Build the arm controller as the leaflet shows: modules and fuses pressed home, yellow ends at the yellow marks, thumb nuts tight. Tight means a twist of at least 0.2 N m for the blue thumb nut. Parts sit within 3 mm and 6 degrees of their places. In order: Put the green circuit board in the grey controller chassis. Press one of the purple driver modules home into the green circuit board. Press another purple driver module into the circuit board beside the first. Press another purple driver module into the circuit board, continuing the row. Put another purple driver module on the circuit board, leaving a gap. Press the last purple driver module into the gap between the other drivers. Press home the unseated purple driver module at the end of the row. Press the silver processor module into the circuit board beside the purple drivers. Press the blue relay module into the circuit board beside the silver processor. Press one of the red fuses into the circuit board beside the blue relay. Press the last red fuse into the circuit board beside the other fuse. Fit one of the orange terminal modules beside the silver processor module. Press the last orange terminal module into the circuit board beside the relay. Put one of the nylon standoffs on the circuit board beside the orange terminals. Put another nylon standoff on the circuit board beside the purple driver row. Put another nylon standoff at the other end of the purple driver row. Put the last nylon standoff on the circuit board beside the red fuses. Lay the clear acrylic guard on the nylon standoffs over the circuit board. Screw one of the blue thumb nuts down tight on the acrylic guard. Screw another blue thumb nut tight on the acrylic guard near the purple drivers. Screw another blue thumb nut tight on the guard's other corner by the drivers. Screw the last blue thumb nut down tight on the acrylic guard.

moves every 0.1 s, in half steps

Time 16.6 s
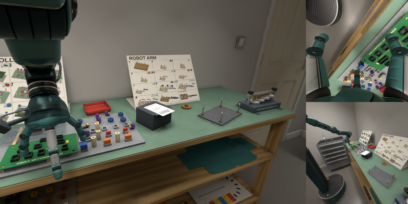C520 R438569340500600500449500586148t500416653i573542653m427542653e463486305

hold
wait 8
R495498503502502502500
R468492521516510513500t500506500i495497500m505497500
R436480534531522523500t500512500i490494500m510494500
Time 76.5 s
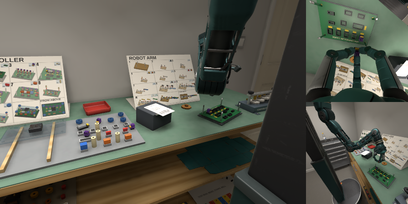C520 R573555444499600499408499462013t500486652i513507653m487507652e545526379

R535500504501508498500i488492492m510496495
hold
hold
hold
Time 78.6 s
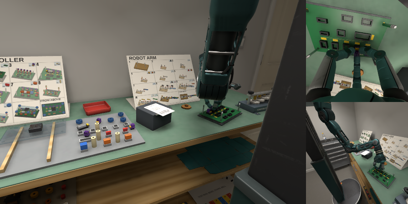C520 R576575444500600500406500466012t500486652i512507652m487507652e545529375

R501510502i489492493m510496495
R501512502i489492493m510496495
R499516504i489492493m510496495
Ri489492494m509496496
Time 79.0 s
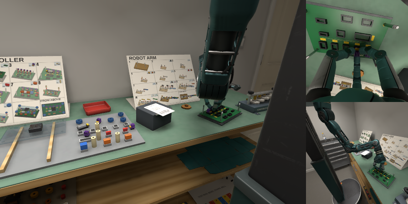C520 R576576444500600500406501466012t500486651i513507652m488507651e545529375

Ri489492494m509497496
Ri489492494m509497496
Ri489492494m509497496
Ri489492494m509497496
R500512506i489492494m509497496
Ri489492494m509497496
R498512507t501506497i488492494m508497496
R498516507t501506497i488492494m508497496
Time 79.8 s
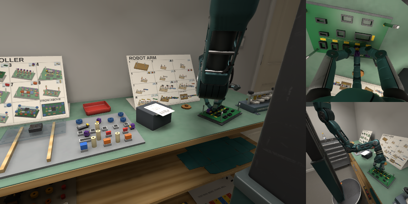C520 R576576444500600500406500466012t500486651i513508652m488507651e545528375

R500520506t501506497i488492494m508497496
R500522506i488493495m509495496
R500524506
R499526509
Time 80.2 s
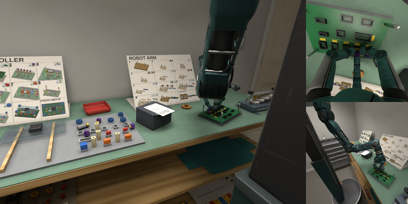C520 R576576444501600500406501466012t500487651i513508651m488507651e545528375

R498528507
hold
R499528504
R502526506
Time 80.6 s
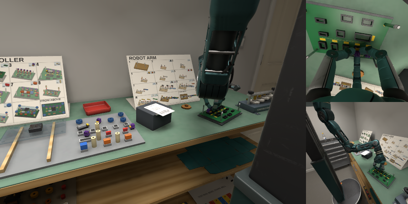C520 R576576444501600501406501466012t500487651i513508651m488507651e545528375

R501522504
R501516502
R501510502
R500504500
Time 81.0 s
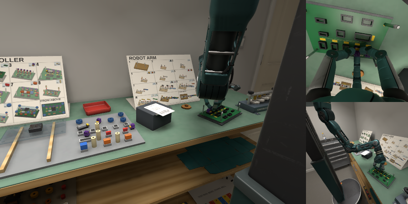C520 R576576444500600500406500466012t500487651i513508652m488507651e545529375

R499502498
R499500498
R499498498
hold
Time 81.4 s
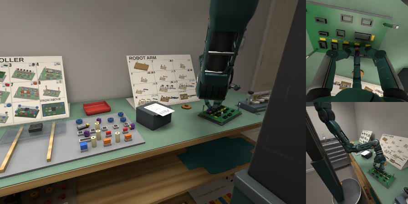C520 R576576444500600500406500466012t500486651i513508653m488507651e545529374

hold
hold
R500494500
R500490500
R501488502
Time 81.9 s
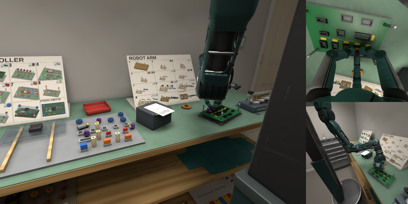C520 R576574444500600500406500466012t500486651i513508653m488507651e545529374

R501490502
hold
hold
hold
R499504498i487492493
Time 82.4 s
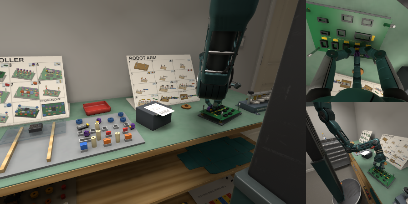C520 R576573444500600500406500466012t500486651i513508653m488507651e545529375

R499510498
R500514500
R500514500
R500514500
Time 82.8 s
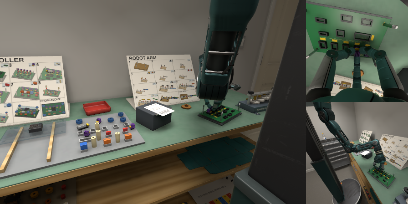C520 R576576444500600500406500466012t500486651i513508653m488507651e545529374

R500518500
R502520499
R502522499
R500516500
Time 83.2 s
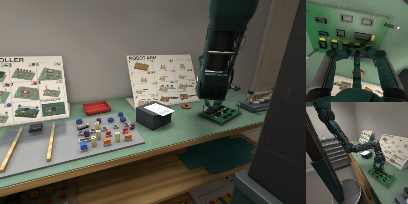C520 R576576444501600501406501466012t500487650i513508652m488507651e545529374

R500510500i488493494
R500506500
R500502500
hold
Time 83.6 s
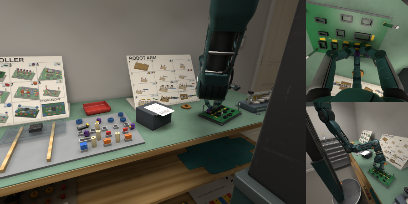C520 R576576444500600500406500466012t500486651i513508653m488507651e545529374

hold
R501502502
R501502504
R502504506
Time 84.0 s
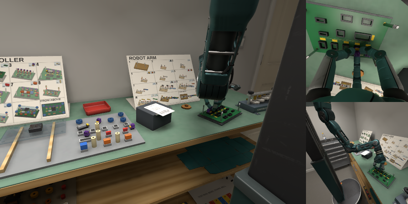C520 R576576444500600500406500466012t500486651i513508653m488507651e545529375

R502506506
R502510506
R502512506
hold
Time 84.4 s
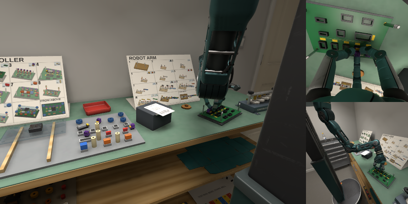C520 R576576444500600500406500466012t500487651i514508653m488507651e545528375

hold
R501506504
R501502504
R502502506
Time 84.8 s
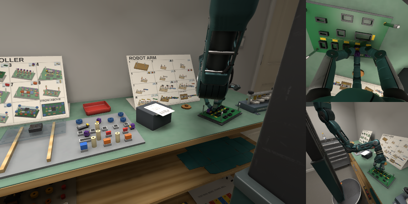C520 R576576445500600500406500466012t500486651i514508653m488507651e545529375

R500504506
hold
R502508506
hold
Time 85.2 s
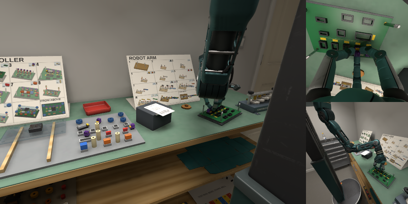C520 R576576445500600500406500466012t500487651i514508653m489507651e545528376

hold
R500512506
R500516506
R500518506
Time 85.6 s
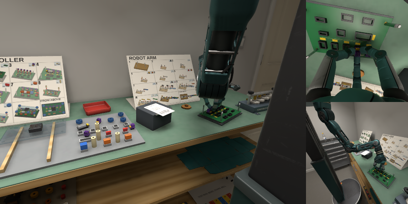C520 R576576445500600500406500466011t500487651i514508653m489506651e545528376

R500520506i487492493m507496496
R502522506
R502522506
R502522506
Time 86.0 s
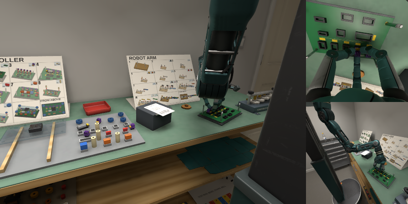C520 R576577445501600500406501466011t500487650i514508652m490506650e545528376

R500522506
hold
R499522504
R499518504
R502516506
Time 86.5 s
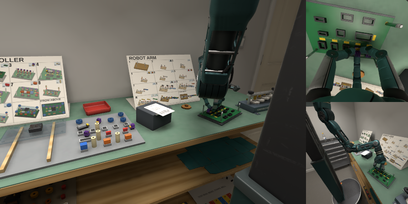C520 R576577445501600500406501466011t500487650i514508652m490506650e545528376

R502514506
hold
hold
R501510504
R501506504
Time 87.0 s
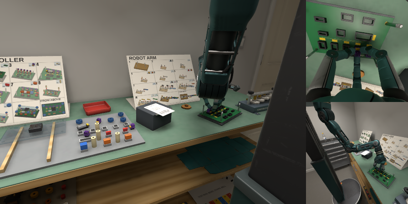C520 R576577445500600500406500466011t500487650i514508652m490506650e545528376

R501504504
R500502506
hold
R501502504
